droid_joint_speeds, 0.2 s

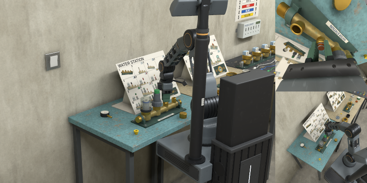R joints 10 15 118 0 47 -72, 440 -63 87, 0 0 -100, -89 46 0, 20. Torso joints 481. Camera -1162 1212 885, 78 -53 -35, -56 -83 0

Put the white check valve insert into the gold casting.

[0.00, 0.00, 0.00, 0.00, 0.00, 0.00, 0.66, 0.000]
